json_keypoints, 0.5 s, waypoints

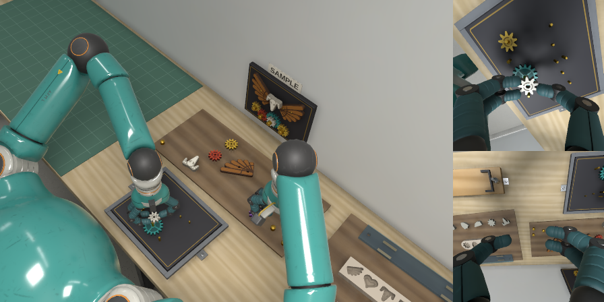R 422 -304 250, 0 -1 -100, 0 100 -1, 50, tips 0 -34 131, 12 33 132, -12 33 132. L 309 -16 59, 0 -1 -100, 86 -50 0, 22, tips 0 20 130, 12 -18 131, -12 -18 131. Base. Camera 11 -517 1074, 46 41 -79, 71 -71 4
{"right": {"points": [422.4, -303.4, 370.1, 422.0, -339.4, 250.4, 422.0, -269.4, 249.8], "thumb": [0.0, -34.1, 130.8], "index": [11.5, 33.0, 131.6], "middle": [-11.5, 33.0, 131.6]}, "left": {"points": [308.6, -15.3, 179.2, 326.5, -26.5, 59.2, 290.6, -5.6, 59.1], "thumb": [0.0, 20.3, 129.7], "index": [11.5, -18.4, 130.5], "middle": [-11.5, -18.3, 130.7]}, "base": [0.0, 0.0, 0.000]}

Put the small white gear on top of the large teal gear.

{"right": {"points": [422.6, -303.4, 370.2, 422.2, -339.5, 250.5, 422.2, -269.3, 249.9], "thumb": [0.0, -34.4, 131.1], "index": [11.5, 33.4, 131.8], "middle": [-11.5, 33.4, 131.8]}, "left": {"points": [303.3, -15.4, 173.6, 313.6, -22.1, 53.5, 290.9, -8.7, 53.7], "thumb": [0.0, 15.1, 126.9], "index": [11.5, -14.9, 128.9], "middle": [-11.5, -13.8, 128.6]}, "base": [-0.2, -0.2, 0.000]}
